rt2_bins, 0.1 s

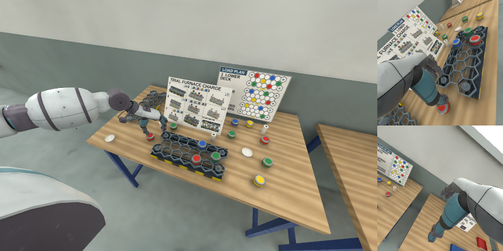R 565 -635 620, 0 0 -100, 100 0 0, 119, tips 21 -14 152, 30 130 154, 6 130 155. L 539 372 123, -1 0 -100, -68 73 0, 66, tips 22 -15 153, 34 -101 155, 9 -101 155. Base. Head 20 46. Camera 136 28 674, 65 24 -72, 34 -94 0

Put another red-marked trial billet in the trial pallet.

0 128 128 128 128 128 128 0 128 128 128 128 128 128 128 128 128 130 140 119 128 129 135 113 128 128 128 128 128 128 128 128 128 128 128 128 128 128
